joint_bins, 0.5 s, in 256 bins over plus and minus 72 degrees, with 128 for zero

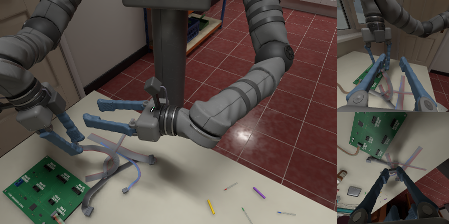R joints 56 16 -36 72 110 -141 -20, 615 -133 136, -8 22 -97, -94 -33 0, 23. L joints 48 21 -50 73 145 -73 113, 576 -71 216, -10 -99 -13, -98 12 -14, 44. Camera 913 159 593, -69 -13 -71, -17 98 -1

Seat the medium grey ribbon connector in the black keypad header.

128 116 128 108 90 144 43 1 128 128 128 128 128 128 128 90
